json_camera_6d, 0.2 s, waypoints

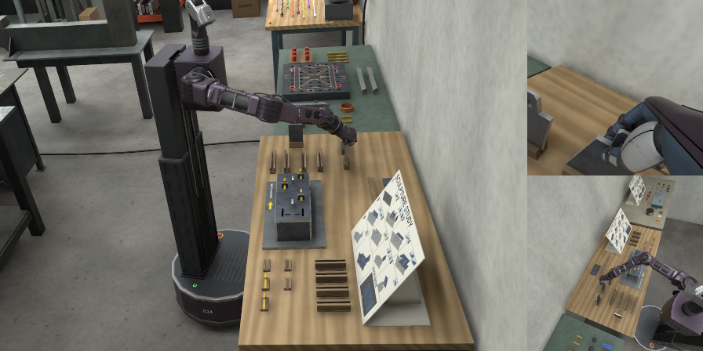R 342 -135 2175, 8 57 82, 100 -3 -8, 0, tips 13 32 104, 20 45 105, 5 45 105, -8 34 50, -17 32 46. Base. Camera 1246, -7 -83 -56
{"arm": {"position": [0.342, -0.135, 2.175], "rotation": [0.018, -0.823, 0.568, 0.996, -0.033, -0.078], "gripper": 0.000, "thumb": [0.013, 0.032, 0.104], "index": [0.020, 0.045, 0.105], "middle": [0.005, 0.045, 0.105], "ring": [-0.008, 0.034, 0.050], "little": [-0.017, 0.032, 0.046]}, "base": [0.000, 0.000, 0.000]}

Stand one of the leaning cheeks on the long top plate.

{"arm": {"position": [0.309, -0.141, 2.098], "rotation": [0.015, -0.823, 0.567, 0.996, -0.038, -0.081], "gripper": 0.000, "thumb": [0.020, 0.073, 0.075], "index": [0.014, 0.023, 0.093], "middle": [0.004, 0.024, 0.091], "ring": [-0.009, 0.034, 0.051], "little": [-0.016, 0.032, 0.046]}, "base": [0.000, 0.000, 0.000]}
